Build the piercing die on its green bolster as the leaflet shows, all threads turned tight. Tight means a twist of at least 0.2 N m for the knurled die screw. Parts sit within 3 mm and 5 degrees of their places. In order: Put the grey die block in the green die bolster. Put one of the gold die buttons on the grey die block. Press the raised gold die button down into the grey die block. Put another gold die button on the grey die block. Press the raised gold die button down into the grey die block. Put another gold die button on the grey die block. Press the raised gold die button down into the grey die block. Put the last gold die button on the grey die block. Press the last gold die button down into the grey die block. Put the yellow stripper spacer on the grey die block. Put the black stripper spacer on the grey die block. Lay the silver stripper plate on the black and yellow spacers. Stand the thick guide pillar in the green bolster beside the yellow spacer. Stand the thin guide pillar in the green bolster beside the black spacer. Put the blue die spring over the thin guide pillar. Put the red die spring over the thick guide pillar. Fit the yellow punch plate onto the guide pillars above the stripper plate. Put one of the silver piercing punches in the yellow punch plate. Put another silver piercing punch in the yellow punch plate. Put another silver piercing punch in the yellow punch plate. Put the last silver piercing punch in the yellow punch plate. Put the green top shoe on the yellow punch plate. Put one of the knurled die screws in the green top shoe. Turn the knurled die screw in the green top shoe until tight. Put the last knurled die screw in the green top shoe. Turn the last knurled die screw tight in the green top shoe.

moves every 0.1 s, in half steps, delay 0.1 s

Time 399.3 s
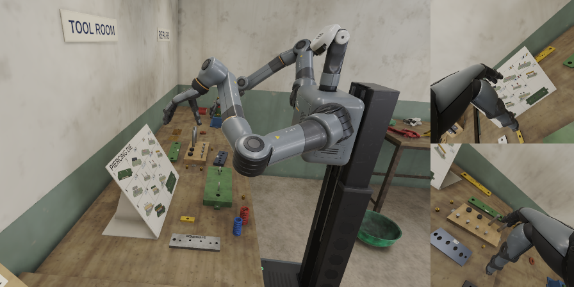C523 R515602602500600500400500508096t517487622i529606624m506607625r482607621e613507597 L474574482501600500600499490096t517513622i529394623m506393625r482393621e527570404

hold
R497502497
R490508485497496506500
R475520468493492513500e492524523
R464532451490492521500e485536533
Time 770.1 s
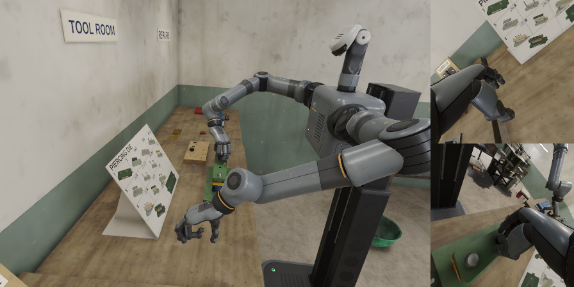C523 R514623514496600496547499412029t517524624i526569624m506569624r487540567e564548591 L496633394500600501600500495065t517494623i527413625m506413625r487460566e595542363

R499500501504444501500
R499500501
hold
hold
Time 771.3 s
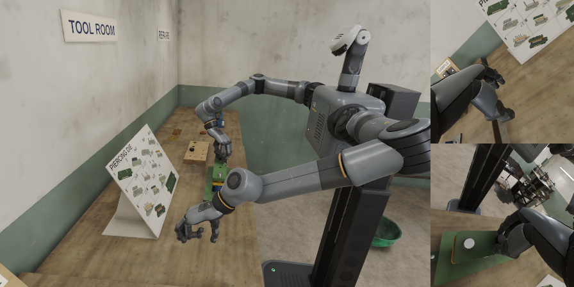C523 R514624514496600497576500435024t516527624i525567624m506567624r487540567e557551583 L496633394500600501600500495065t517494623i527413625m506413625r487460566e595542363

R504500499497598497500t502515496i500494499m500494498e556472563
R507500498494606497500t502515496i499493498m500494498r500500497
R506500497494598497500r500500497
R504500496497584497500e540456528
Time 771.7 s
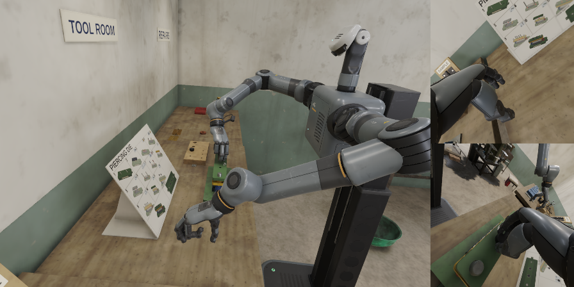C523 R514624514496600497516498401019t516530623i525566624m506565624r487540563e567546594 L496632395500600500600500495065t517494623i527413625m506413625r487460566e595542363

R501500496499576499500m500494498r500500497e527442509
R501500496497566500500e518438498
R501498499497552500500e511448491
R500498497496542499500t503514496r500501497e508472497
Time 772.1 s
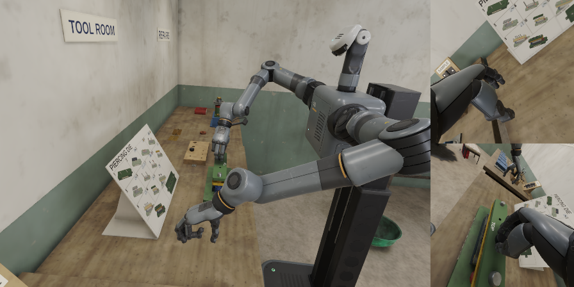C523 R514624514496600498464497407019t516529623i525566624m506564624r487540560e573535597 L496633395500600501600500495065t517494623i527413625m506413625r487460566e595542363

R501500496496540499500
R503500494497540500500
R503500494499550499500
R500500494499570499500i500495499m500495499r500502499e509564520
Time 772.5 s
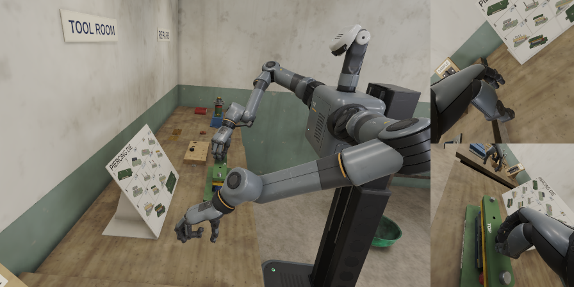C523 R514624514497600497438496422019t515529623i525565624m506564624r487541557e576536600 L496632395500600500600500495065t517494623i527413625m506413625r487460566e595542363

R500500494496588499500
R497498494496600499500e477552492
R496500496496606499500t504513497m500495498
R494500494499608499500t504512497i500496499m500496498e436534452
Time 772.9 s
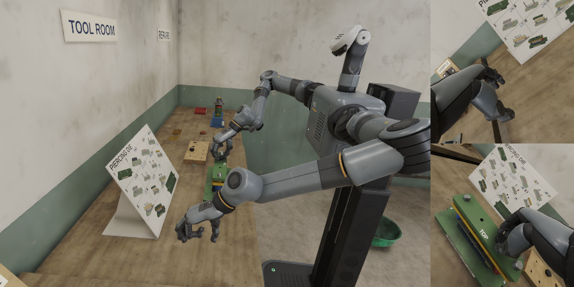C523 R514623514498600496403497476019t516529623i525566624m506564624r486543556e576548601 L496632395500600500600500495065t517494623i527413625m506413625r487460566e595542363

R494498494499606499500t504511498e428528439
R494498497499606499500t503510497i500497499m500498499e430528429
R494500497497608497500
R496500499499608496500
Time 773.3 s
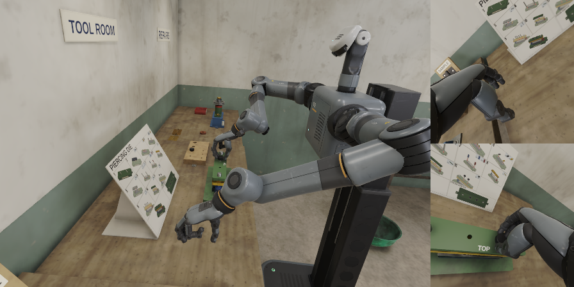C523 R513624514497600496415499552020t516529623i525566624m506564624r486543556e563554590 L496632395500600500600500495065t517494623i527413625m506413625r487460566e595543363

R497500500500596497500t503511497m500496499e455520429
R499500499501560499500t504514497i499494499m500495499
R497498500501522499500
Rt504514496m500494498
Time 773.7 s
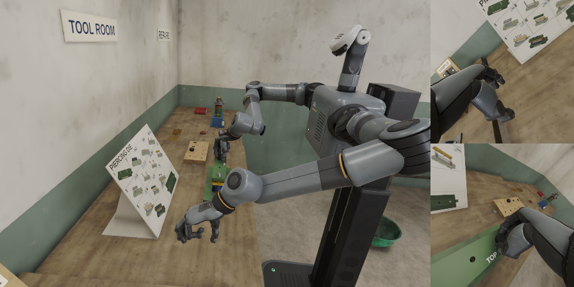C523 R513624513496600496454501589019t516529623i525566624m506565624r486543556e554559577 L496632394500600501600500495065t517494623i527413625m506413625r487460566e595542363

hold
Rt502509498i500496499m500497499
R497500500500494500500t500503500i500499500m500499500
R497500500500480500500t500499500i500501500m500501500
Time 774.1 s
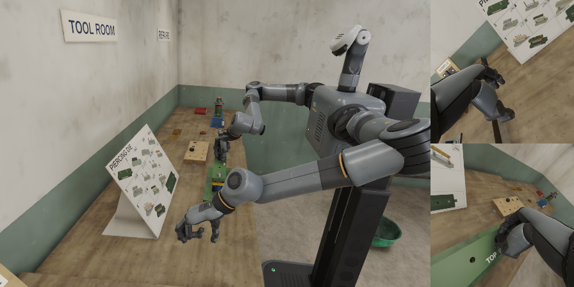C523 R513624513496600496455502589020t517529623i525566625m506564624r486543556e554559577 L496632394500600501600500495065t517494623i527413625m506413625r487460566e595542363

R499502501503444500500t500499500i500502500m500502500
R500502500504410501500t500499500i500502500m500503500e533468555
R501500501503396503500t500499500i500503500m500503500
R504500501503394503500e559464571
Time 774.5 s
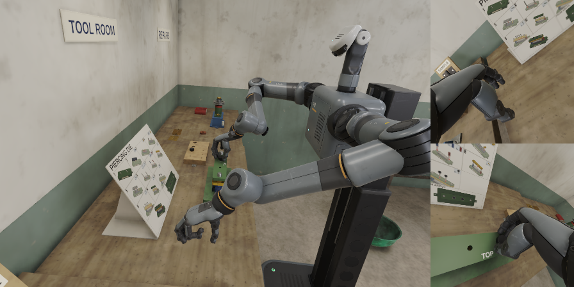C523 R513624513497600497419499559025t517526624i525568625m506567624r486543556e558556584 L496633394500600501600500495065t517494623i527413625m506413625r487460566e595542363

R506500503503392503500t500499499i500501500m500501500
R504500501503390503500
R503502503503390503500e563470547
R503502503503394503500t500499500r500499503
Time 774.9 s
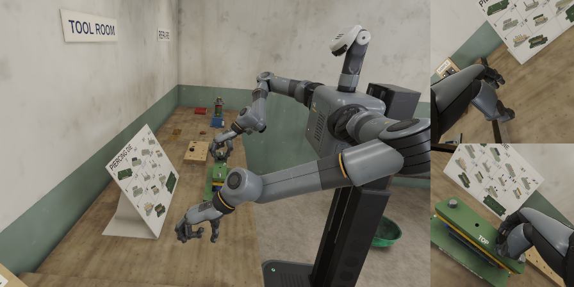C523 R513624513497600497400497494027t517525623i526569625m506569624r486543556e571549598 L496632394500600501600500495065t517494623i527413625m506413625r487460566e595542363

R503500503503400503500r500499505
R503500503503408503500m500501500r500499505e504434490
R497498503500428503500r500499505
R496496501499454501500r500499505
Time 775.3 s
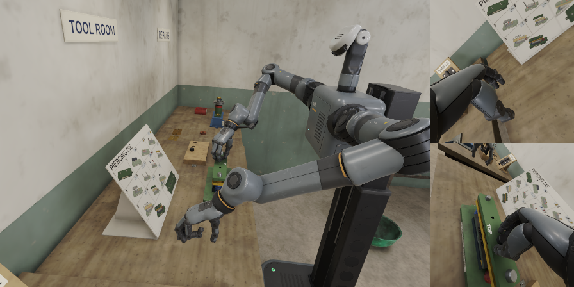C523 R515624513497600498430496429028t517524623i526569625m506569624r487542560e577539601 L496632395500600500600500495065t517494623i527413625m506413625r487460566e595542363

R499498501500470500500r500499504
R500498503501474501500r500499503e482446461
R497500506501476501500e484458465
R497500503501476501500
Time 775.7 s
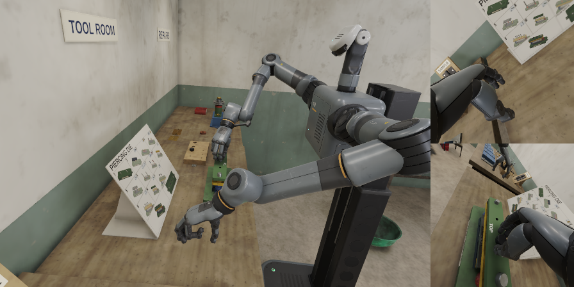C523 R514624514496600496455495411029t517524623i526569625m506570624r487541566e573526594 L496633394500600501600500495065t517494623i527413625m506413625r487460566e595542363

R501500499501474501500e496524510
R504502501503472500500
R503502503503460500500
R501500501503440500500
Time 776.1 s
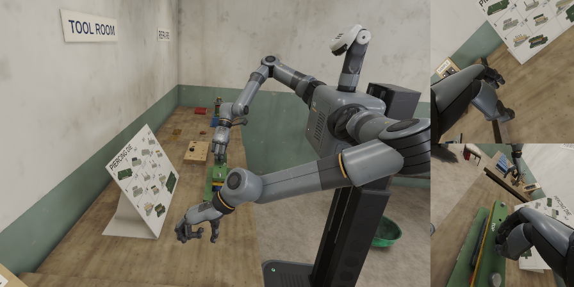C523 R514624514496600497474496404029t517524623i526569625m506570624r487540566e572529594 L496632394500600501600500495065t517494623i527413625m506413625r487460566e595542363

R500498500501424501500e476560496
R500500500501410501500
R500500500503398503500e450542457
R499500501503392503500
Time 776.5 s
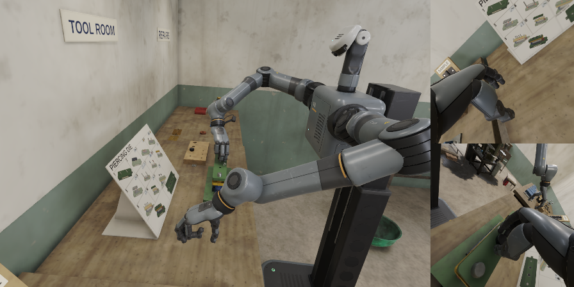C523 R514624514496600496532498405029t517524623i526569625m506570624r487540566e567542593 L496633394500600500600500495065t517494623i527413625m506413625r487460566e595542363

R496498501503396503500e445522433
R499500501503432503500
hold
hold
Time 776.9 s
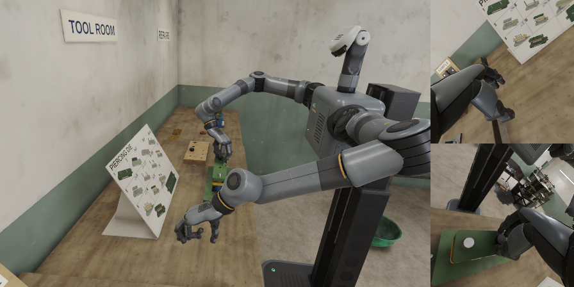C523 R514624514497600495580500439029t517524623i526569625m506570624r487540566e557548582 L496633394500600501600500495065t517494623i527413625m506413625r487460566e596543363

R500500503503500500500
hold
hold
hold
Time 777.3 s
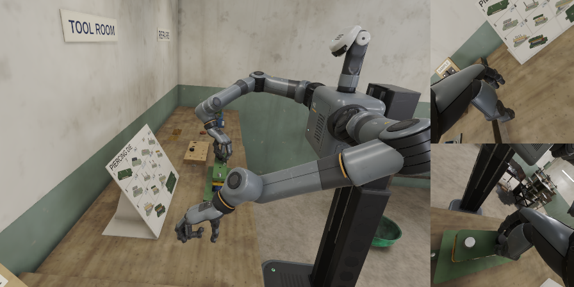C523 R514624515497600496580500440029t517524623i526569625m506570624r487540566e557548581 L496632394500600500600500495065t517494623i527413625m506413625r487460566e596543363

hold
R501500501500494500500
R501502501500484500500
R501502501500454503500
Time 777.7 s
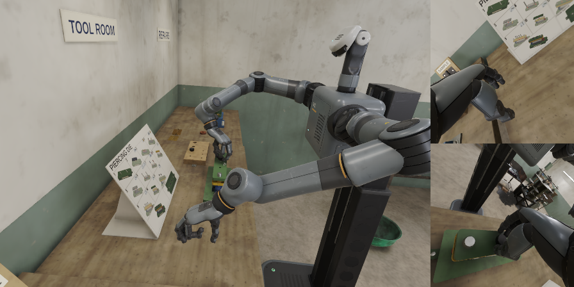C523 R514624515497600496582500442029t517524623i526569625m506570624r487540566e556548581 L496632394500600501600500495065t517494623i527413625m506413625r487460566e596543363

R499500501501426504500e472506454
R499498499504412504500
R497498497504410504500
R497500500504408504500e478500451
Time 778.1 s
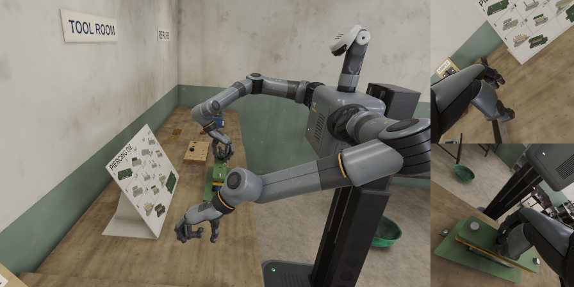C523 R514624515496600495600504492029t517524623i526569625m506570624r487540566e552549573 L496633394500600501600500495065t517494623i527413625m506413625r487460566e595542363

R499500501504408504500
R500500500504408504500e487488465
R499500499503416503500
R499498499504448501500
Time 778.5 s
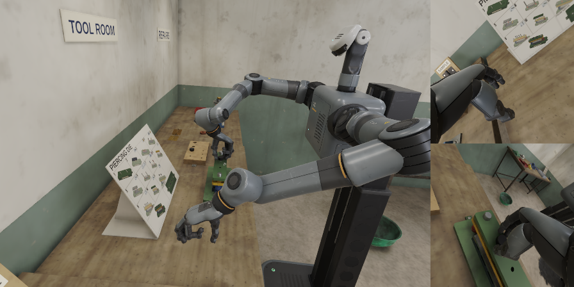C523 R513624515496600495583506556029t517524623i526569625m506570624r487540566e549548565 L496633394500600501600500495065t517494623i527413625m506413625r487460566e595542363

R500500500503482500500
hold
hold
Rt500502500i500497500m500498500
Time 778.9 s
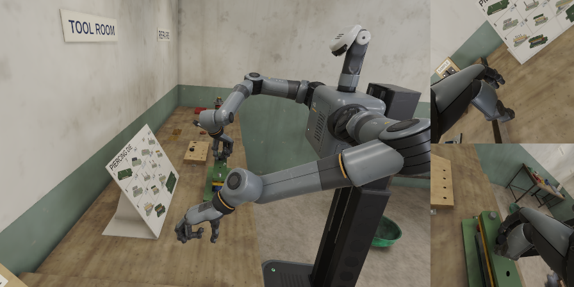C523 R513624515497600496573505568029t517524623i526569625m506570624r487540566e548548563 L496633394500600501600500495065t517494623i527413625m506413625r487460566e595542363

R501500499499504501500t500504500i500496500m500496500
R501500499499508501500
R501500501500514500500t500502500i500499500m500499500
R501500501499544499500t501506499i500498499m500499499r500500499
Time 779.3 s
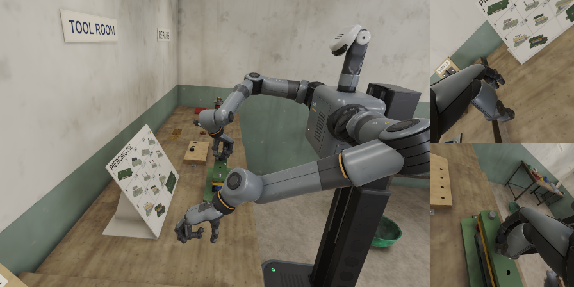C523 R513624514496600496575506566023t517527623i525566625m506566624r487540566e548548563 L496633394500600501600500495065t517494623i527413625m506413625r487460566e595542363

R503500503497578497500t501512497i500495498m500497498r500500497e505508518
R501500504499596496500t502514496i500494498m500495498
R503500503497600494500r500500497e516500538
R506498503496600496500t503514497i500494499m500495499r500500497
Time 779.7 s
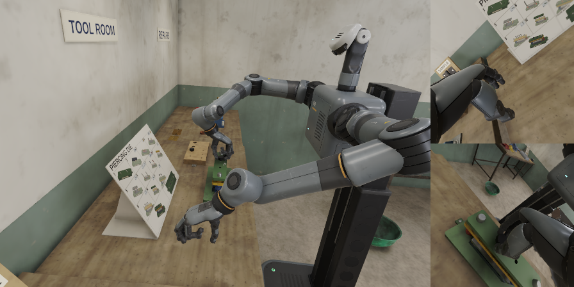C523 R513624514496600497599504515020t516529623i525564624m506566623r487540564e549549567 L496633394500600501600500495065t517494623i527413625m506413625r487460566e595542363

R504498501497598497500
R504500501497600497500r500500497e535490564
R506500500496600496500m500495498r500500497
R506500500496598496500
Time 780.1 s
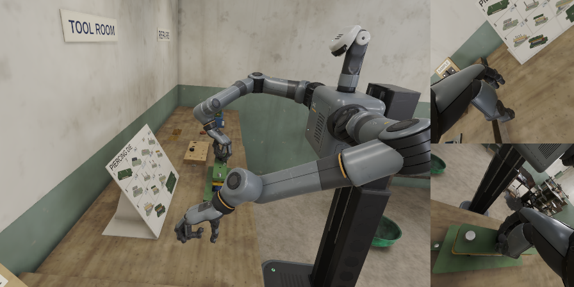C523 R513624515496600497583502445020t516529623i525564624m506566624r487540560e555548578 L496632394500600501600500495065t517494623i527413625m506413625r487460566e595542363

R504500499496598496500t503511497i500495499r500501498e552480564
R504500499496600496500t503510498m500496499r500501498
R504500499497598497500t503509498i500496499e555456547
R503500497497590497500t502508498r500501499
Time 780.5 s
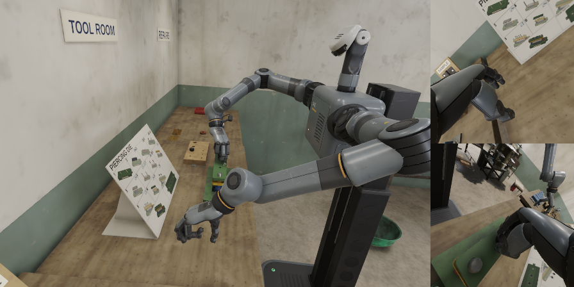C523 R514624514497600498526498403020t516529623i525565625m506566624r487541557e565544592 L496633395500600501600500495065t517494623i527413625m506413625r487460566e595542363

R503502497497582497500t502507498e533444515
R503500497496564499500t502506499i500496499m500497499r500501499
R503500497497532500500
Rt502509498i500495499m500496498
